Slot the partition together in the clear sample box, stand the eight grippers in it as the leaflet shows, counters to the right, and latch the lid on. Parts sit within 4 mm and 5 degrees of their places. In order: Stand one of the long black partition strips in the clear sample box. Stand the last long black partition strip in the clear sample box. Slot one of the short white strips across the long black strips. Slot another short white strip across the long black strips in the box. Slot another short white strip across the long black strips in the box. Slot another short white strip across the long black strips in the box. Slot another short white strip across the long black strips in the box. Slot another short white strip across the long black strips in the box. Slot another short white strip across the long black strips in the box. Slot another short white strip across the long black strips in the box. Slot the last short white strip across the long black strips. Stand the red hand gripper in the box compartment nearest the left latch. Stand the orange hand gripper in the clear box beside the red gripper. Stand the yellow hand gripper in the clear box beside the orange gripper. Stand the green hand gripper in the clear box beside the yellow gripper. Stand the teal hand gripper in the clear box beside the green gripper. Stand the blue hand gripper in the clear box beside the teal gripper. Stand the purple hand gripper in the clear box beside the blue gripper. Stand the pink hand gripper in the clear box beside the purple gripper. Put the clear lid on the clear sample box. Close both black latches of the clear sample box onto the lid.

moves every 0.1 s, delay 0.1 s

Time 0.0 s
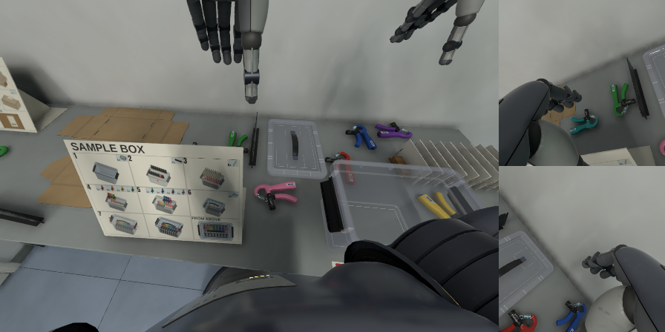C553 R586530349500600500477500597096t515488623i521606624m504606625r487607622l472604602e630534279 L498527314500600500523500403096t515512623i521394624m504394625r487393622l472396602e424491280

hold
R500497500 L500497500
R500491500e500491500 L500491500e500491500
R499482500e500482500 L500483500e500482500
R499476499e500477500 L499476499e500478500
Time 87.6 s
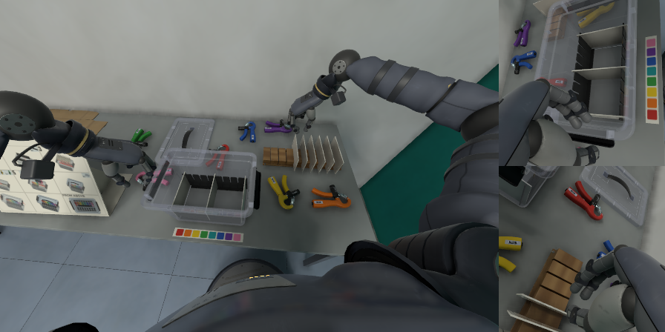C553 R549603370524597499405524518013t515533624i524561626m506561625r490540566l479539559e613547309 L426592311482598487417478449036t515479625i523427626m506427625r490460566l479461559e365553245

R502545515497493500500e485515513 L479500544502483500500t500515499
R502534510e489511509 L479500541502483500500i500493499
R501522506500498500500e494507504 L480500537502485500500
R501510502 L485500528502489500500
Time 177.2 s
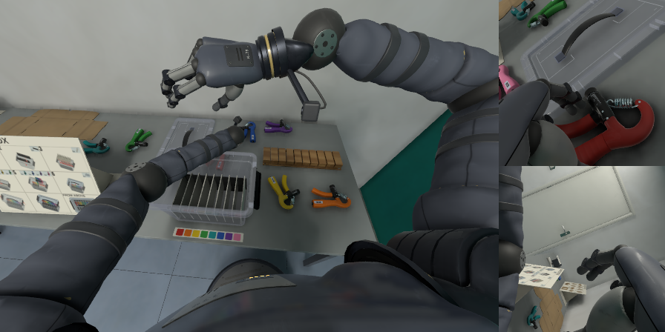C553 R476544323435571527427450454075t515502624i524592626m507592625r490540566l479539560e602536318 L465648376504599515597500475075t515498624i524408625m506408625r490460566l479461559e440582301

L500506498
L500505498
L500500498
L500492499
L500483500500500500500e493489504
L500475501
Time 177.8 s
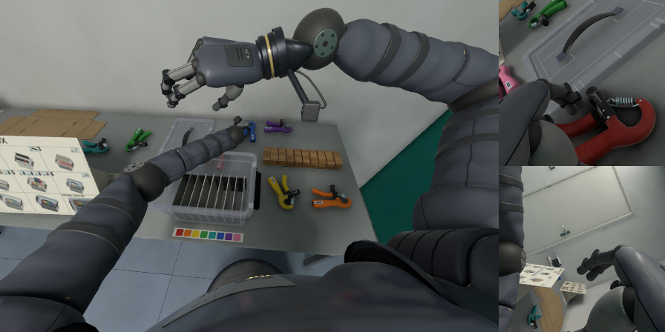C553 R476544323435571526427450454075t515502624i524592626m507592625r490540566l479539560e602536317 L465646375503599514597500475075t515498624i524408625m506408625r490460566l479461559e438579301

L500474499500499500500
L500475499
L500479500
L500486499499501500500
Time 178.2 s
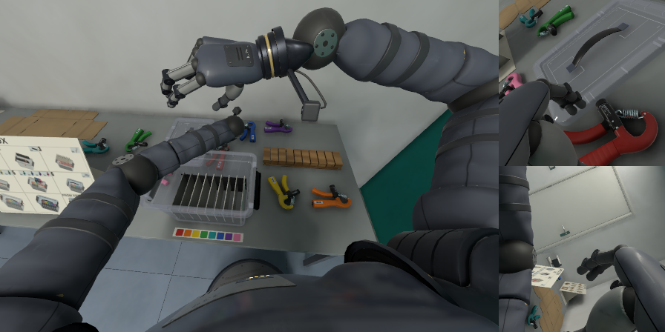C553 R476544323435571526427450454075t515502624i524592626m507592625r490540566l479539560e602536317 L465635375503599514597500475075t515498624i524408625m506408625r490460566l479461559e435575303

L500492499
hold
hold
hold
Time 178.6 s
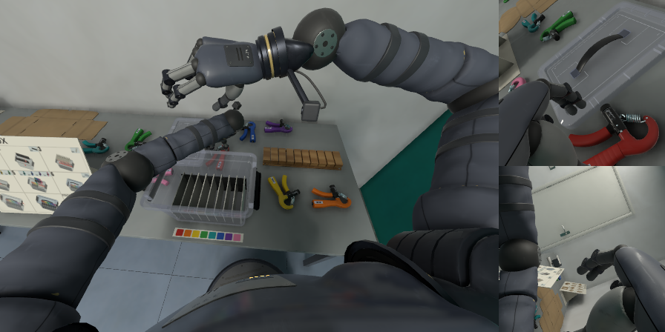C553 R476544323435571526427450454075t515502624i524592626m507592625r490540566l479539560e602536317 L465632375503599513597500475075t515498624i524408625m506408625r490460566l479461559e434574303

L500509500
L499518500
L499525500
L499527500
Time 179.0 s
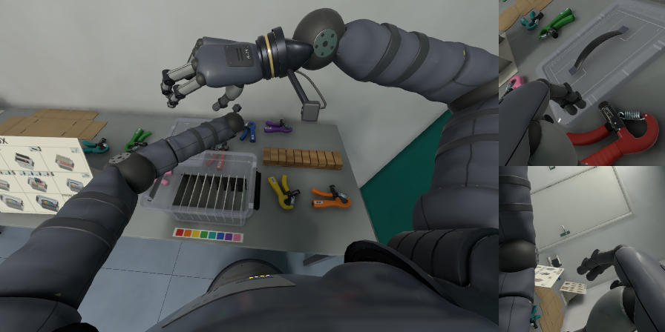C553 R476544323435571526427450454075t515502624i524592626m507592625r490540566l479539560e602536317 L465636375503599513597500475075t515498624i524408625m506408625r490460566l479461559e435576302

L500525500
L500521500
L500516500
L500512500e505502499
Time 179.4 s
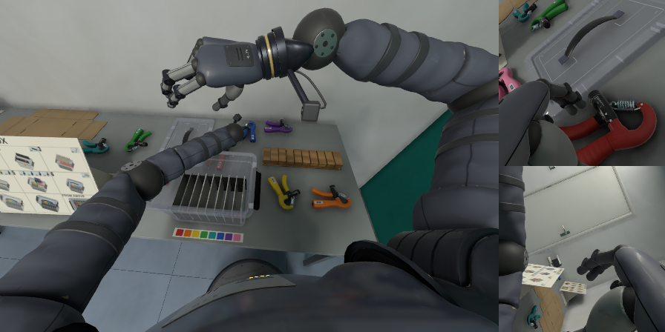C553 R476544323435571526427450454075t515502624i524592626m507592625r490540566l479539560e602536317 L465646375503599513597500475075t515498624i524408625m506408625r490460566l479461559e439581301

L500506500e503499501
hold
hold
hold
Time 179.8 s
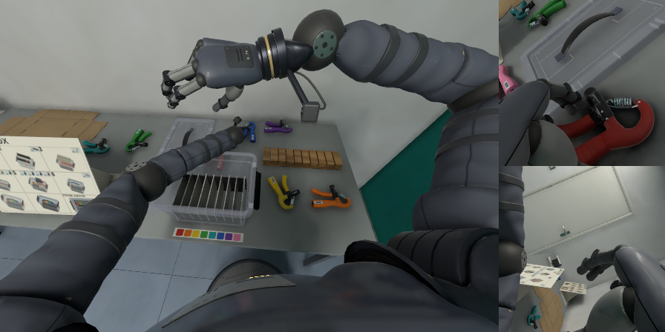C553 R476544323435571527427450454075t515502624i524592626m507592625r490540566l479539560e602536318 L465649376504599514597500475075t515498624i524408625m506408625r490460566l479461559e440581301

hold
Le500496502
Le500488505
Le500485506
L499502498500499500500e501484506
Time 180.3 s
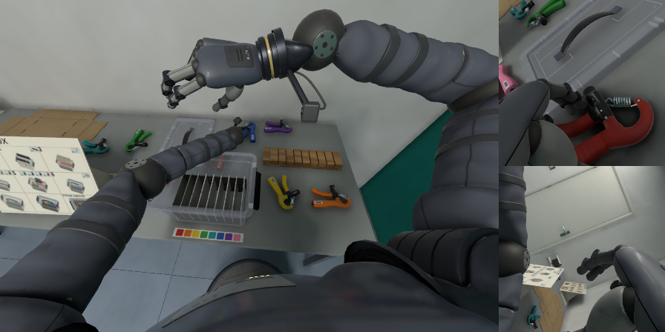C553 R476544323435571526427450454075t515502624i524592626m507592625r490540566l479539560e601536317 L465650375503599514597500475075t515498624i524408625m506408625r490460566l479461559e440577302

Le503482506
Le505482506
Le506483505
L500500501
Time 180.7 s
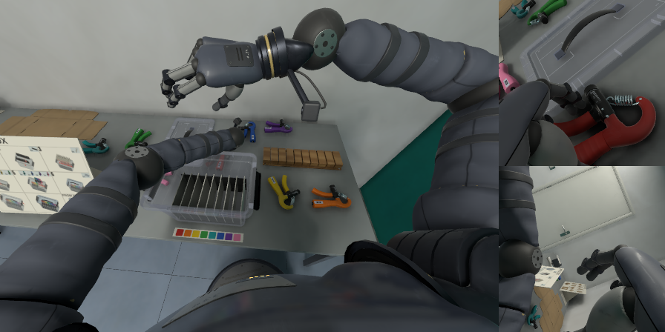C553 R476544323435571526427450454075t515502624i524592626m507592625r490540566l479539560e602536317 L465650375503599514597500475075t515498624i524408625m506408625r490460566l479461559e442569305

hold
hold
Lt500497500i500504500m500502500
Lt500488500i500512500m500511500
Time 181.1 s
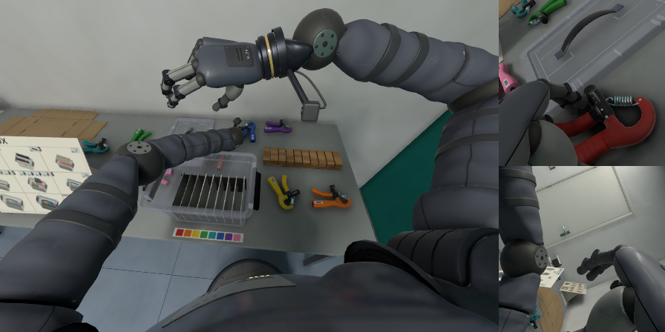C553 R476544323435571526427450454075t515502624i524592626m507592625r490540566l479539560e602536317 L465650375503599514597500475075t515498624i524408625m506408625r490460566l479461559e442569305

Lt500487500i500513500m500512500
Lt500488500i500513500m500512500
Lt500502500i500508500m500512500
Lt501500500i500501500m500502500
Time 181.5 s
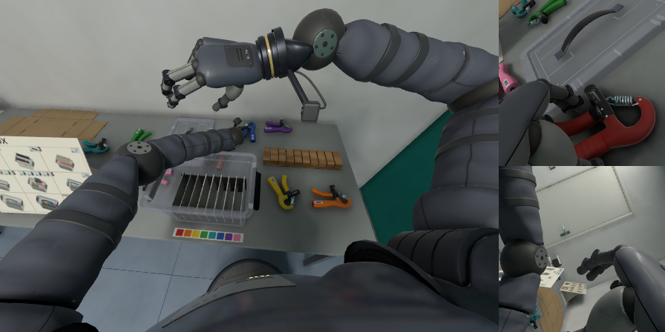C553 R476544323435571526427450454075t515502624i524592626m507592625r490540566l479539560e602536317 L465650375503599514597500475054t514489624i524420625m506420626r490460566l479461559e442569305

Lt501490499i499502500m500501499r500500498l500500499
Lt501479498i499503499m500501498r500500497l501500497
Lt501478497i499507499m500505498
L500493500t501482498i499510499m500508498r500500497
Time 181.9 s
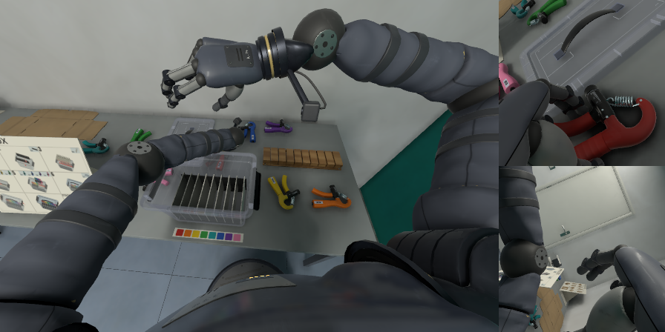C553 R476544323435571526427450454075t515502624i524592626m507592625r490540566l479539560e602536317 L465650375503599513597500475053t515488624i523419625m506420625r490460565l479461558e442569305

L499485499t501482498i499513499m500511498r500500497l501500498
R496505499502499502500 L497475500499502498500l501500498e481492501
R491512499503498504500 L495469501497506496500r500500497l500500498
R483523499505497507500 L492462502496509494500t502480497i500510499r500500497l500500498
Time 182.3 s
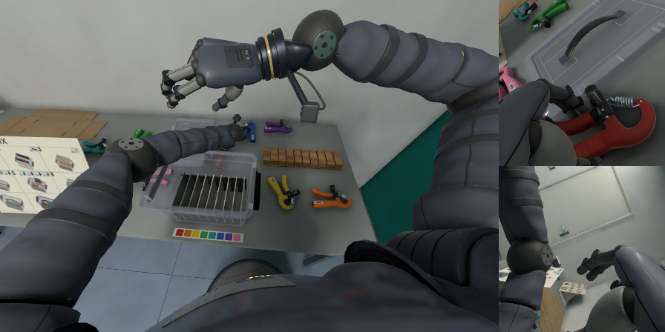C553 R475545323434570527428449453075t515502624i524592626m507592625r490540566l479539560e601537318 L465644375504599513597499474052t514488624i523420625m507421625r490460561l479461555e438566305

R477532500507495510500 L491458502495512492500
R475535499507495512500 L490458502494514492500m499508499r500499497l500499498e467473496
R476534499507497513500 L490459502493515491500e473474496
R481527499505498510500 L490461500493515491500e473478493
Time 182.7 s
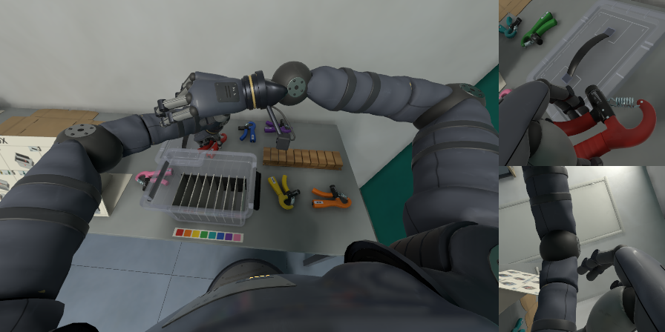C553 R466556323423558528438445444075t515502624i524592626m507592625r490540566l479539560e596551322 L462626376516599504590487458052t514488624i524421625m507421625r491460558l479460553e424556304

R487519499504499507500 L489464498494515491500m499509498r499499499l500499499e474481492
R493510499 L488467494493514492500
L487467493493514492500
L486471490494515491500r500498499l500499499
